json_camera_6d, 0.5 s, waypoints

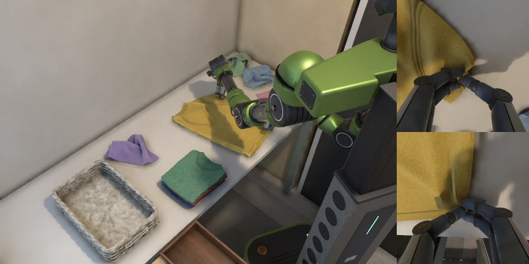R 323 -18 1718, 0 69 73, 56 -61 57, 0, tips 0 -4 141, 12 7 144, -12 4 143. L 120 -185 1877, -1 71 70, 43 -63 65, 0, tips 0 4 141, 12 -7 144, -12 -7 144. Base. Camera 2050, 1 -70 -72
{"right": {"position": [0.323, -0.018, 1.718], "rotation": [-0.830, -0.403, 0.385, 0.557, -0.606, 0.568], "gripper": 0.000, "thumb": [0.000, -0.004, 0.141], "index": [0.012, 0.007, 0.144], "middle": [-0.012, 0.004, 0.143]}, "left": {"position": [0.120, -0.185, 1.877], "rotation": [-0.902, -0.312, 0.298, 0.431, -0.629, 0.647], "gripper": 0.000, "thumb": [0.000, 0.004, 0.141], "index": [0.012, -0.007, 0.144], "middle": [-0.012, -0.007, 0.144]}, "base": [0.000, 0.000, 0.000]}

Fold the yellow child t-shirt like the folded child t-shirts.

{"right": {"position": [0.323, -0.019, 1.714], "rotation": [-0.830, -0.404, 0.385, 0.557, -0.619, 0.554], "gripper": 0.000, "thumb": [0.000, 0.016, 0.128], "index": [0.012, -0.012, 0.134], "middle": [-0.012, -0.012, 0.135]}, "left": {"position": [0.118, -0.190, 1.868], "rotation": [-0.894, -0.322, 0.310, 0.447, -0.622, 0.643], "gripper": 0.000, "thumb": [0.000, -0.016, 0.129], "index": [0.012, 0.012, 0.134], "middle": [-0.012, 0.012, 0.134]}, "base": [0.000, 0.000, 0.000]}
